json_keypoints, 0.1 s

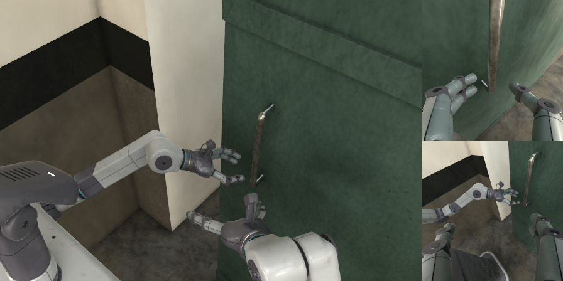R 362 -92 1262, 41 73 -55, 78 -59 -19, 126, tips 0 -75 146, 12 74 147, -12 74 147. L 615 65 1052, 70 -58 -41, -64 -77 0, 55, tips 0 37 145, 12 -35 147, -12 -35 147. Camera -39 -384 2014, 52 44 -73, 65 -76 0
{"right": {"points": [311.9, -178.9, 1328.3, 304.5, -48.6, 1276.4, 418.8, -135.1, 1248.3], "thumb": [0.0, -74.9, 145.6], "index": [11.5, 73.6, 146.7], "middle": [-11.5, 73.6, 146.7]}, "left": {"points": [530.8, 134.9, 1101.1, 591.0, 36.0, 1052.1, 639.0, 93.8, 1052.0], "thumb": [0.0, 36.8, 145.3], "index": [11.5, -35.5, 146.6], "middle": [-11.5, -35.5, 146.6]}}

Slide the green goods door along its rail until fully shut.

{"right": {"points": [311.9, -179.0, 1328.2, 304.5, -48.7, 1276.3, 418.9, -135.2, 1248.4]}, "left": {"points": [532.1, 133.2, 1099.7, 592.3, 34.4, 1050.6, 640.3, 92.1, 1050.6], "thumb": [0.0, 35.3, 145.3], "index": [11.5, -34.1, 146.7], "middle": [-11.5, -34.1, 146.7]}}
